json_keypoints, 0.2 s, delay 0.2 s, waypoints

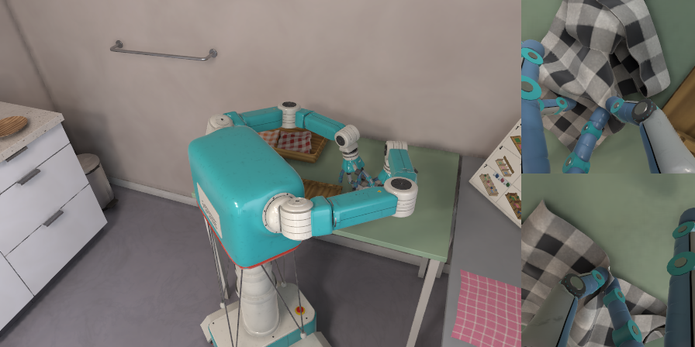R 543 -118 28, -3 4 -100, -94 -33 2, 0, tips 0 -9 126, 82 0 120, 0 2 126, -77 0 121. L 468 -31 58, 11 -22 -97, -93 -36 -2, 0, tips 0 6 123, 76 0 122, 0 -7 124, -75 0 122. Base. Camera -340 -948 1095, 31 72 -62, 88 -46 -9
{"right": {"points": [547.0, -122.2, 148.2, 552.7, -114.4, 28.1, 533.8, -121.0, 28.5], "thumb": [0.0, -9.0, 125.9], "index": [81.8, 0.0, 119.5], "middle": [0.0, 2.4, 126.2], "ring": [-76.5, 0.0, 121.0]}, "left": {"points": [454.8, -4.7, 174.4, 458.2, -34.8, 57.9, 477.0, -27.5, 58.3], "thumb": [0.0, 6.3, 123.5], "index": [75.6, 0.0, 121.9], "middle": [0.0, -7.3, 123.8], "ring": [-75.1, 0.0, 122.1]}, "base": [0.0, 0.0, 0.000]}

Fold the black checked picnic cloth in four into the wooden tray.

{"right": {"points": [555.7, -120.2, 162.7, 560.1, -111.0, 42.8, 541.1, -117.3, 43.2], "thumb": [0.0, 10.5, 114.4], "index": [84.4, 0.0, 117.8], "middle": [0.0, -20.5, 112.3], "ring": [-75.9, 0.0, 121.3]}, "left": {"points": [457.9, -3.4, 177.4, 460.5, -33.8, 60.9, 480.1, -26.4, 61.2], "thumb": [0.0, -7.3, 115.5], "index": [75.5, 0.0, 121.7], "middle": [0.0, 14.2, 110.2], "ring": [-74.7, 0.0, 122.4]}}
